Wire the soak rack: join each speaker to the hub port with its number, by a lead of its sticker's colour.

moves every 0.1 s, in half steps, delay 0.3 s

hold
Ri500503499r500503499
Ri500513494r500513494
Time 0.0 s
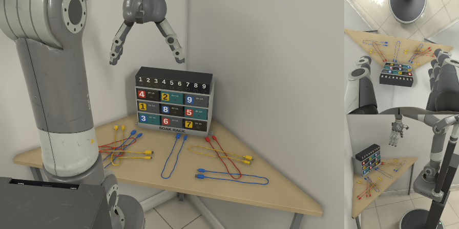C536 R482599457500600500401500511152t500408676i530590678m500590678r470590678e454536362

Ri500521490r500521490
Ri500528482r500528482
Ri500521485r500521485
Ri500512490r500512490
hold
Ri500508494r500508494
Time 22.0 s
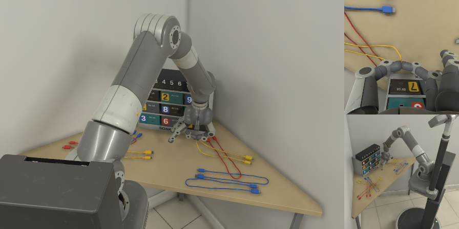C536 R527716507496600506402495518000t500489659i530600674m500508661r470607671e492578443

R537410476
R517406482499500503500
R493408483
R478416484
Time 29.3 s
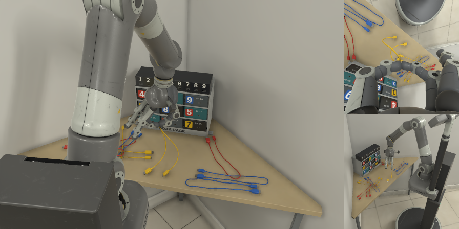C536 R491683481488599499407489464000t500489659i530595676m500508661r470606672e476549415

R581566536
R578568536
R576570536
R572574534
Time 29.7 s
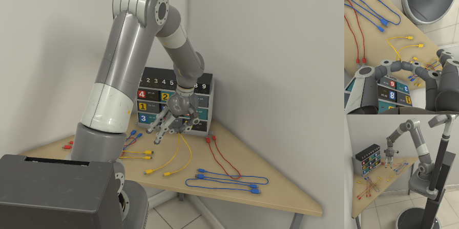C536 R509697489488599499407489464000t500489659i530595676m500508661r470606672e488561428

R570578533e560576532
R563580530e558580528
R557582526
R541576521
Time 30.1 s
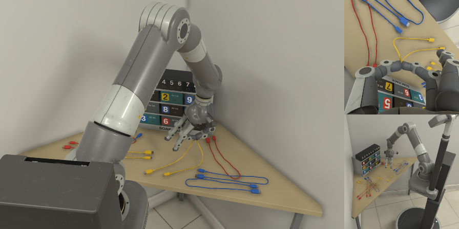C536 R525713497488599499407489464000t500489659i530595676m500508661r470606672e500577437

R528566514
R516548509e521542509
R507534505e520526499
R501516502e513512495
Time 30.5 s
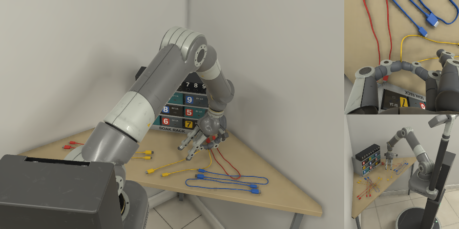C536 R536730502488599499407488464000t500489659i530595676m500508661r470606672e509594443

hold
R497502499
hold
hold
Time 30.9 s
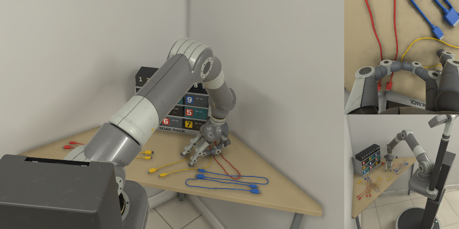C536 R538736503488599499407489464000t500489659i530596676m500508661r470606672e512598443

hold
hold
hold
hold
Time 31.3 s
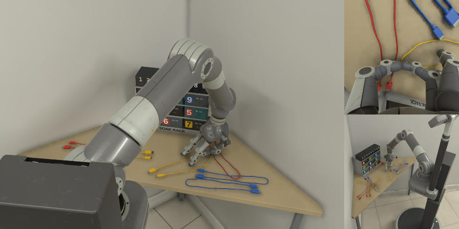C536 R538736503488599499407489464000t500489659i530596676m500508661r470606672e512598443

Rr500502498
Rt500503497i500507497m500494495r500505496
Rt500496498i500513493m500503497r500514489
Rt500491500i500525484m500510499r500515489
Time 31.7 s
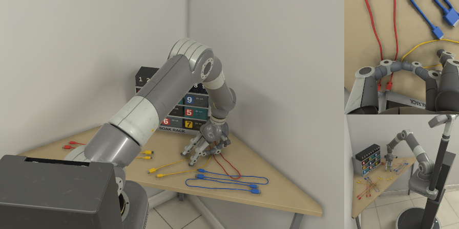C536 R538736503488599499407489464000t500489659i530596676m500508661r470606672e512598443

R500500500t500490500i500516490m500511500
Rt500490501i500514490r500508494
Rt500492500i500509493m500504500r500505496
Rm500501500r500505496
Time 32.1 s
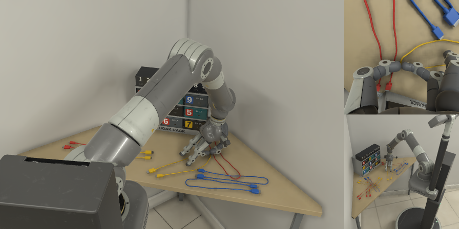C536 R538737503489599500407489464004t500485657i530612666m500512659r470613667e512598443

Rr500505496
Rt500498501r500505496
Rt500499501r500505496
R500498500t500500501r500504496
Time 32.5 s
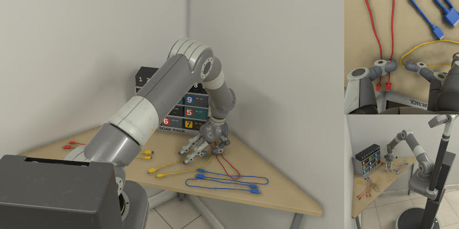C536 R538736503489599500407490464018t500477657i530624658m500518660r470619662e512597443

R500494500t500501501
R500482500r500503497
R500470500t500502500
R501462497500508500500t500502500r500503497
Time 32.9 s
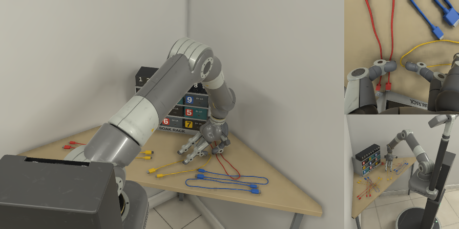C536 R538736503489599500407490464018t500477658i530624657m500518660r470622660e512597443

R503462494500518500500t500502500r500504496
R510468485499534498500
R515474481499552498500r500503497
R519482476501568497500
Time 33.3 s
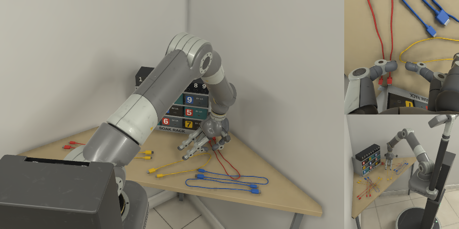C536 R538728502489599501405490470016t500479658i530624657m500518660r470621660e510591440

R522488473501576497500
R521490471499578498500
R522492473499580498500r500503497
R522494473499582498500e472482508
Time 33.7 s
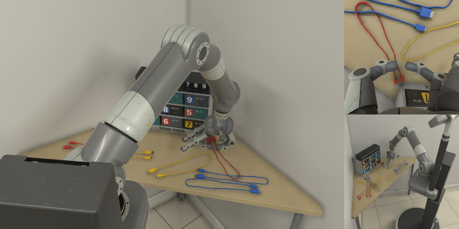C536 R542724497493600506402492518016t500479658i530624657m500518660r470620661e507584438

R522494473499580498500e468486512
R520494474499580498500r500503497
R521494475497580499500r500503497
R521494475497580499500r500506495
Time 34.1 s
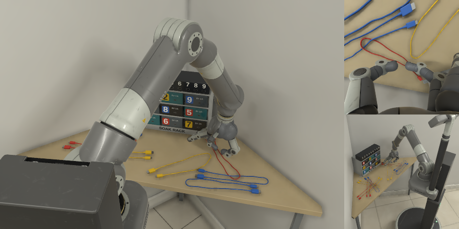C536 R547723492497600508426493566016t500479658i530624657m500518660r470619662e503581438

R522494477496580497500r500507494
R520494478497580499500
R520494478497580499500
R523496479497580499500
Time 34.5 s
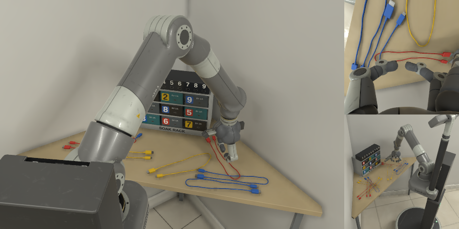C536 R551722486503600507478494597016t500479658i530624657m500518660r470619662e497580441

R522496482497580499500e471522531
R522496482498580501500e473526530
R525496482498580501500
R525496482496578502500
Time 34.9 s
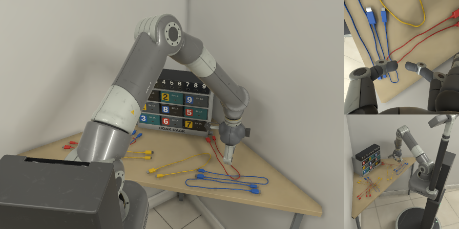C536 R557720481506600501546496589016t500479658i530624657m500518660r470625657e489583448

R524498485496576502500
R521504489498566501500
R518508491500552500500
R513514491500534500500
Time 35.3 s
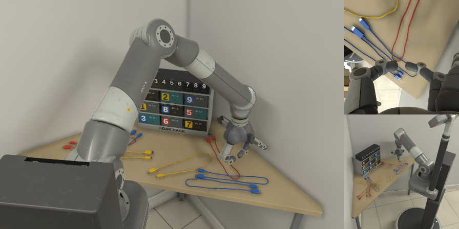C536 R562719477504600496589498546016t500479658i530624657m500518660r470625657e486590453

R508516494500520500500
R504510498
R500504500500502500500
hold
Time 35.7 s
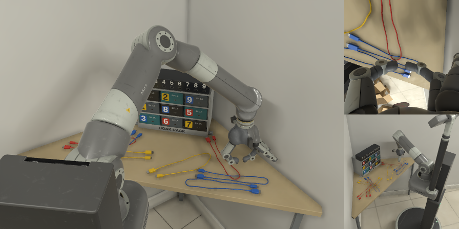C536 R565722475502600495598499519016t500479658i530624657m500518660r470625657e487595456

hold
R497522499500492500500
R496544497500484500500t500504498i500498502m500494497r500499501
R497552499500484500500t500502500i500501500m500498500r500500499
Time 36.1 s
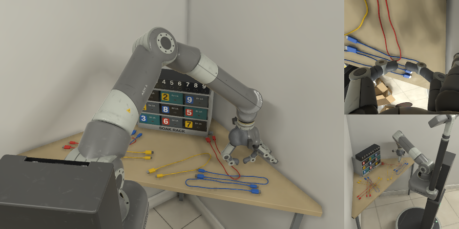C536 R565723475502600495598499518016t500479658i530624657m500518660r470625657e487595456

R497548499500488500500t500506497i500497502m500491496r500498502
R499538498500492500500t500501500i500501499m500501501r500501499
R498528501t500504498i500499501m500494497r500501499
R500518500t500499501i500505496m500504502r500503497
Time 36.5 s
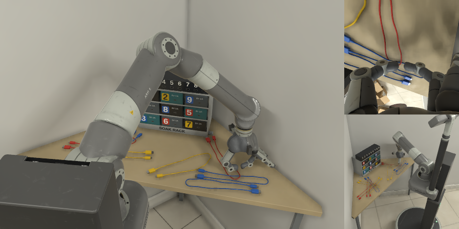C536 R565733475503600495596499528010t500482657i530624658m500515659r470622659e491600457

R500510500m500503502r500503497
R500504500i500503497r500504496
Rt500498501
hold
